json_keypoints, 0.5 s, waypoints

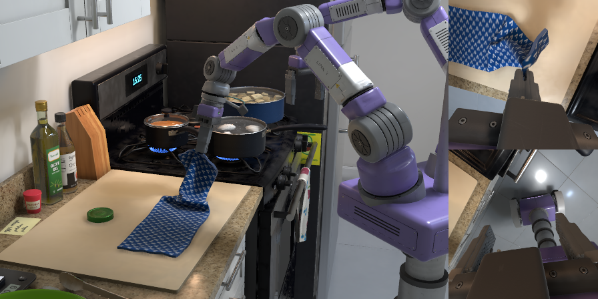R 421 84 273, 0 0 -100, 0 -100 0, 94. L 494 385 150, -5 30 -95, 66 -71 -25, 3. Camera -984 1217 731, 81 -49 -33, -52 -85 0
{"right": {"points": [421.2, 83.9, 392.6, 421.3, 140.9, 272.6, 421.3, 26.9, 272.6]}, "left": {"points": [499.8, 349.6, 264.1, 501.8, 376.9, 146.7, 486.4, 393.3, 152.5]}}

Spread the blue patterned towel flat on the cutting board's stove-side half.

{"right": {"points": [421.2, 83.8, 392.6, 421.2, 140.8, 272.6, 421.2, 26.8, 272.6]}, "left": {"points": [536.8, 310.0, 206.1, 540.8, 330.7, 87.3, 524.1, 348.7, 92.5]}}
